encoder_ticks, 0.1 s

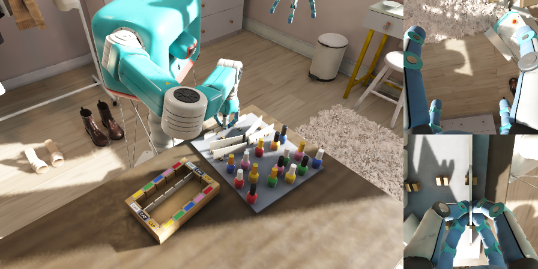R joints 78 55 -80 128 81 -81 -9, 340 -169 29, 0 0 -100, -15 99 0, 3, tips 0 -8 123, 8 0 123, 0 8 123, -8 0 123. L joints 115 57 -82 87 -63 98 -35, 476 194 302, 0 0 -100, 0 -100 0, 126, tips 0 73 123, 73 0 123, 0 -73 123, -73 0 123. Torso joints 374. Base. Camera 518 -907 692, -25 69 -68, 94 33 -1
2936,2672,1138,3508,2975,1131,1951,3,0,-8,123,8,0,123,0,8,123,-8,0,123,3351,2697,1111,3038,1332,3163,1651,126,0,73,123,73,0,123,0,-73,123,-73,0,123,374,0,0,2048

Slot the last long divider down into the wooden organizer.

2936,2672,1139,3509,2975,1131,1950,0,0,8,112,-15,0,106,0,-18,105,15,0,106,3352,2697,1111,3037,1332,3163,1651,126,0,73,123,73,0,123,0,-73,123,-73,0,123,374,0,0,2048
